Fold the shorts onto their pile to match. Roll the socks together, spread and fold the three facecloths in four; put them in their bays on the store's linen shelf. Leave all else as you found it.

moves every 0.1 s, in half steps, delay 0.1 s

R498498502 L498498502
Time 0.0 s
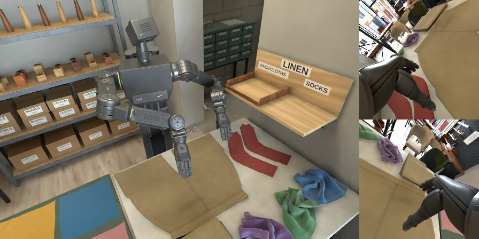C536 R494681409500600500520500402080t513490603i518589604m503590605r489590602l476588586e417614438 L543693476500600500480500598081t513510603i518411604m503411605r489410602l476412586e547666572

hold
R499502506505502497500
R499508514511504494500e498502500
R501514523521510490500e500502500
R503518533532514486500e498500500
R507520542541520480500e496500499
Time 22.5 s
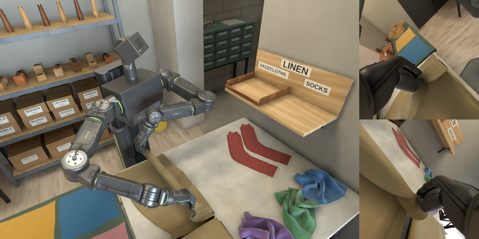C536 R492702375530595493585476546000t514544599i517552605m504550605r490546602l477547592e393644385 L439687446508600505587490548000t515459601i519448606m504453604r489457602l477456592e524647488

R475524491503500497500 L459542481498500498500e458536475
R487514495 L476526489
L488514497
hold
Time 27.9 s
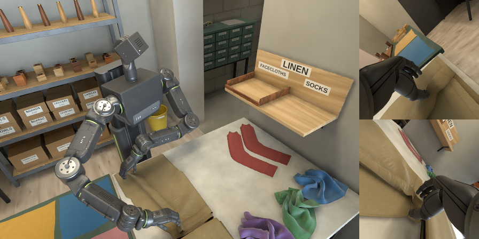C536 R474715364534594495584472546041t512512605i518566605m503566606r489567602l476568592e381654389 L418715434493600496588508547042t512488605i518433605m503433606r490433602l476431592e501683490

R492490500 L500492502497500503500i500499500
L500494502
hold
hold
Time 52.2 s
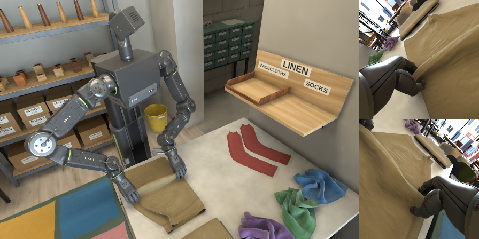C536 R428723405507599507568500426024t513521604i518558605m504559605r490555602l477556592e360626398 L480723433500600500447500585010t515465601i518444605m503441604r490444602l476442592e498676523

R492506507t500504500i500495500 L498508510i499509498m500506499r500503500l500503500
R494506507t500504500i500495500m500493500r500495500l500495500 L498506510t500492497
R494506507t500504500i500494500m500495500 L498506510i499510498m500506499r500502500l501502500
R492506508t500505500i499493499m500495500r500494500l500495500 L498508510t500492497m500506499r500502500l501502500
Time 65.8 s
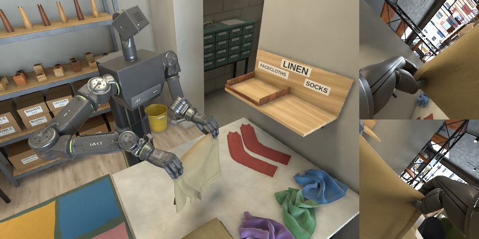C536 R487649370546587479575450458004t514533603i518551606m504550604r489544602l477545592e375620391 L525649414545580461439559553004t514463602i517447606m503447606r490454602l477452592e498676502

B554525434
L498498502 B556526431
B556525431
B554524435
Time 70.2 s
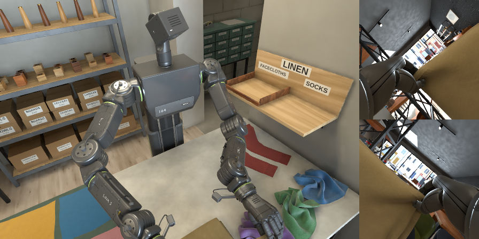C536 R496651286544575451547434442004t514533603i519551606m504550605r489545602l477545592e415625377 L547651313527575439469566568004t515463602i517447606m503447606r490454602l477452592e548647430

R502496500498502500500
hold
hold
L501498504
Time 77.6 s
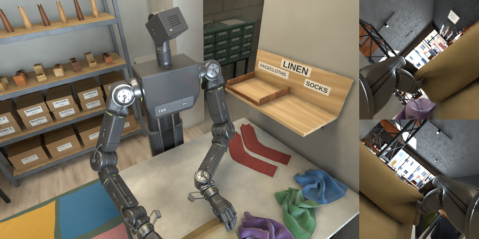C536 R477703324547570446544429445004t514533603i519551606m504550605r489545602l477545592e403670419 L528703352532570436469572563004t515463602i517447606m503447606r490454602l477452592e543676461

R481524539 L481526539
R481528539497500497500 L483526539495500497500
R484528537497500497500 L483528539
R486528536497500497500 L486526534495500497500
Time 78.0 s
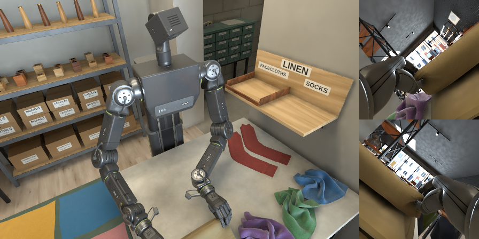C536 R474707330548569445543427446004t514533603i519551606m504550605r489545602l477545592e402673425 L525707358532568435470573561004t515463602i517447606m503447606r490454602l477452592e542678465

R488522528497500497500 L488524528
R491516521 L491516521
R495508511498500500500 L495508511
hold
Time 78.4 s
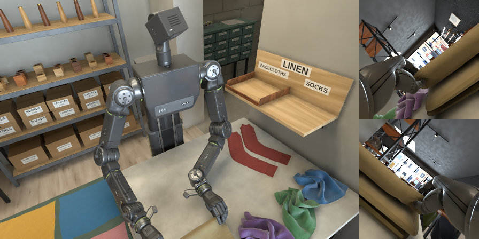C536 R472711334549567444542426447004t514533603i519551606m504550605r489545602l477545592e402674429 L523711362533567433470574560004t515463602i517447606m503447606r490454602l477452592e541678467

hold
hold
R499500506 L499502506
R496504509 L498506510
R495508513 L495510513
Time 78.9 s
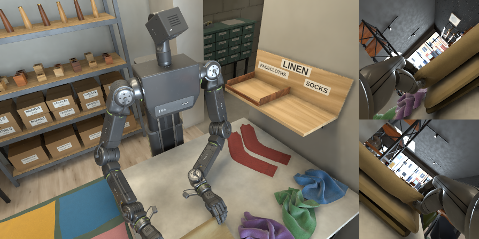C536 R472711334549567444542426448004t514533603i519551606m504550605r489545602l477545592e402674429 L523711362533567433470574560004t515463602i517447606m503447606r490454602l477452592e541679468

R495508513 L495510513500500502500
hold
R499502506
L501500504
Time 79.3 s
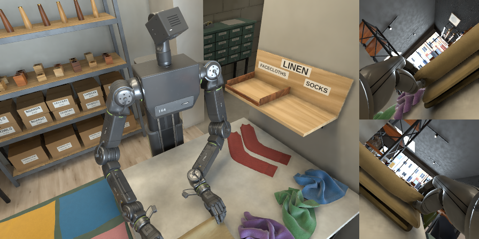C536 R471713336549567444542426448004t514533603i519551606m504550605r489545602l477545592e402675430 L522713363533567433470574560004t515463602i517447606m503447606r490454602l477452592e540679468

hold
hold
hold
R499494504t501514494i498487495m500495498l500501500 L501496504t499490496m500506498
R499492504t500506498i499493497m500498499r500503500l500504500 L500494502t499491497i500511497
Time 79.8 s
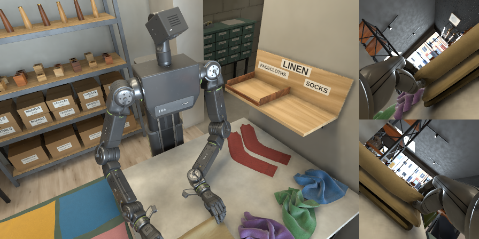C536 R471713336549567444542426448004t514533603i518551606m504550605r489545602l477545592e402675430 L522713364533567433470574560004t515463602i517447606m503447606r490454602l477452592e540679468

R499490504t499496501i499500499m500502500r501508500l499508500 L499492504t499495498i500508497m500504498r500498500l500498500
R499490504t499493501i500501499l501506500 L499490504t498504501i500503499m501501499r500495500l500495500
R499490504498500498500t499488501i500506500m500507501r501508500l500508500 L499490504500498498500t497514502i500495500m500495500r500492499l500492500
R499492504t500493501i500503500m500503501r500503500l500504500 L501492504t497509502i500499500m500499500r500494500l500494500
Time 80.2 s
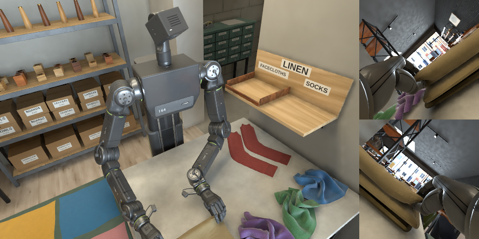C536 R471712336549567444542426448014t512526604i518553605m504553605r490553602l477553592e401674431 L522712364533567433470574560011t514470604i518447605m503446605r490449602l477448592e540679469

R501492506t500491500i500507500m500506500r500507500l500507500 L499494506t498513501i500493500m500494500r500491500l500493500
R501492506500500500500t500498500i500502500m500502500r500503500l500504500 L499494506500500500500t499504500i500499500m500499500r500497500l500497500
R498492508t500496500i500506500m500506500r500507500l500508500 L499494506t500507500i500494500m500494500r500493500l500493500
Rt501500500i500502500m500502500r500503500l500503500 L498494508t501500500i500499500m500499500r500499500l500498500
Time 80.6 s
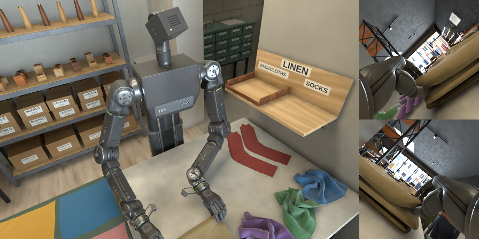C536 R470710337549566444541425448026t512519605i518558605m504558605r490558602l477560592e401674431 L521711364534567434470574560026t512480605i518442605m503442606r490442602l477441592e540679469

R496494507t500495500i500506500m500506500r500506500l500506500 L498494508t500505500i500494500m500494500r500494500l500493500
R498494508t500499500i500501500m500502500r500502500l500502500 L498494510t500500499i500499500m500499500r500499500l500498500
R498494510t500494500i500506500m500506500r500506500l500506500 L498496510t500506500i500494500m500494500r500493500l500494500e506500499
R498496510i500504500 L498496510t500505500i500495500l500495500
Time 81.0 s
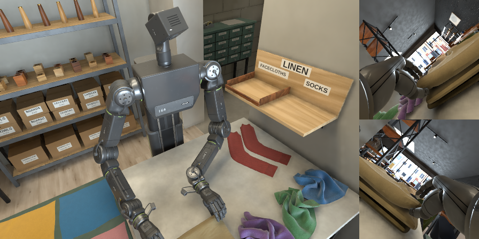C536 R470710338549567444541425448034t512516605i518563605m504563605r490564602l477565592e400674432 L521710365534567434470574560033t512483604i518438606m503438606r489438602l477436592e541679470

hold
R499498506
L499498504
hold
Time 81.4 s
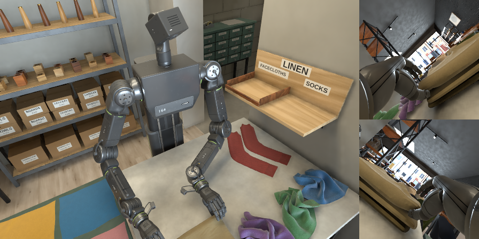C536 R470710338549567444541425448041t512512605i518566605m504567605r490567602l477568592e399674433 L521710366534567434470574560041t512488605i518434605m503434606r489433602l477431592e541679470

hold
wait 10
R495498513 L495496511
R489496524502500502500 L489494522502500502500
R482492537505500505500 L482492537505500503500
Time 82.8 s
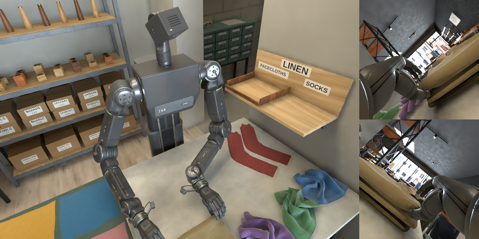C536 R469710340549567444541426447042t512512605i518566605m504567605r490567602l477569592e398674434 L520710367533567434470574560041t512488605i518433605m503434606r489433602l477431592e541680471

R478486544507500506500 L478488544507502504500
R478480546512500511500 L478482546513502507500
R478476546515500514500 L478476546518500510500
R480468543519500516500 L478466542522500511500
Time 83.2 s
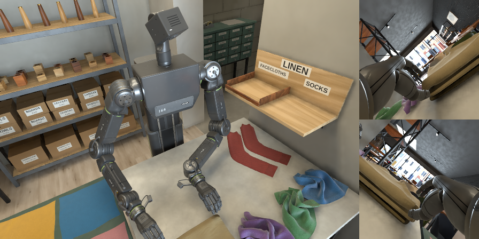C536 R465707346545572448545431443042t512512605i518566605m504567605r490567602l477569592e391671439 L516707374531572438468569565041t512488605i518433605m503434606r489433602l477431592e541681477

R481462541521500517500 L479460540524500511500
R481454539523500517500 L479454538526500512500
R484448537521500517500 L482450535524500511500
R487452530517500514500 L485454530520500511500
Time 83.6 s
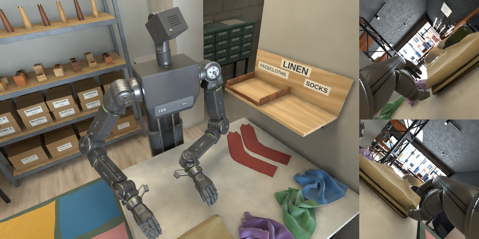C536 R462702352539581456550441436042t512512605i518566605m504567605r490567602l477569592e384666439 L513702380526581448464559572041t512488605i518433605m503434606r489433602l477431592e541682480

R493460523514500511500e460454475 L489462522517500508500
R497474514 L495476513
hold
hold
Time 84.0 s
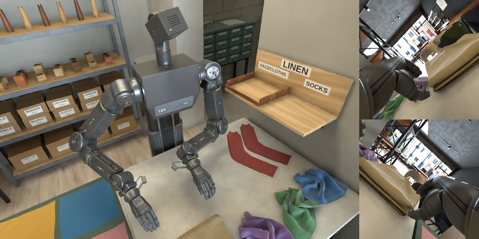C536 R460697356534586462553449432042t512512605i518566605m504567605r490567602l477569592e377658435 L511697383523586455462550577041t512488605i518433605m503434606r489433602l477431592e539682481

hold
L501498504
hold
B497501501
B488502502
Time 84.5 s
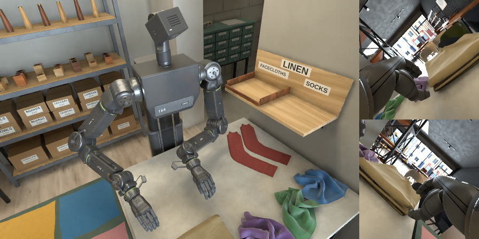C536 R460696356534586462553450432042t512512605i518566605m504567605r490567602l477569592e376657435 L511696383523586455462550577041t512488605i518433605m503434606r489433602l477431592e539682481

B475505505
B462507508
B451509510
R500496508500500500500 B443511511
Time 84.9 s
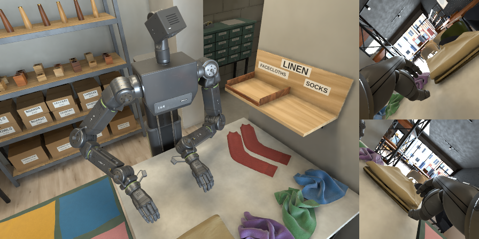C536 R460696370535586463555449433042t512512605i518566605m504567605r490567602l477569592e374657448 L510696398524586456460550577041t512488605i518433605m503434606r489433602l477431592e536682497

B438512512
B435512513
B436512513
B440512512
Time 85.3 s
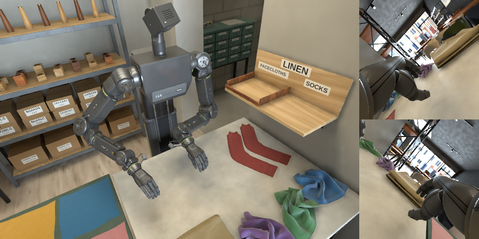C536 R458696396536586465557450435042t512512605i518566605m504567605r490567602l477569592e369657470 L507696426525586456457550575041t512488605i518433605m503434606r489433602l477431592e529682525

B447511510
B455509509
B467506507
B480504504
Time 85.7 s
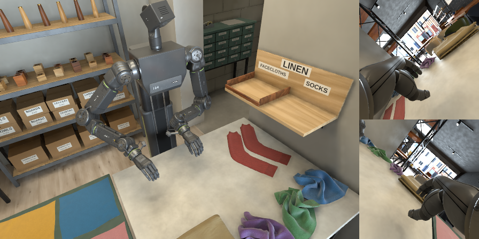C536 R456696415537586465559449437042t512512605i518566605m504567605r490567602l477569592e366657486 L504696447526586457455551574041t512488605i518433605m503434606r489433602l477431592e524682545

hold
hold
hold
hold
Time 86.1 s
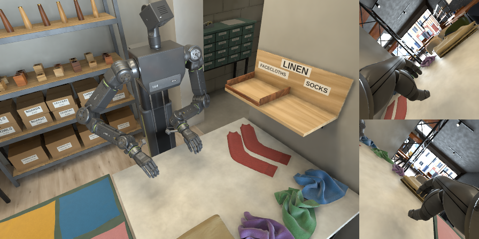C536 R456697415537586466559450437042t512512605i518566605m504567605r490567602l477569592e365657487 L504697447526587457455550574041t512488605i518433605m503434606r489433602l477431592e524682547

hold
hold
hold
hold
